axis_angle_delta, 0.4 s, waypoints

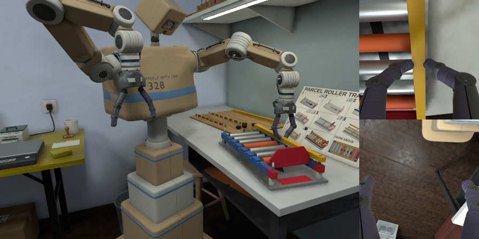R 270 -277 245, 0 0 -100, 0 100 0, 126, tips 0 -74 146, 0 74 147. L 494 291 97, 0 -2 -100, 49 87 -2, 13, tips 0 14 145, 0 -15 146. Base. Camera 947 -674 428, -73 64 -24, 66 75 -3

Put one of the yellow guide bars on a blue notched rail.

right rotation: -1.00 -0.05 0.02 0.1; index: 0.0 0.0 0.0
left position: 0.2 0.3 -0.1; rotation: -0.76 0.28 -0.58 0.1; gripper: 0.0; thumb: 0.0 -2.7 -1.4; index: 0.0 3.9 -2.5
base: 0.0 0.0 0.0
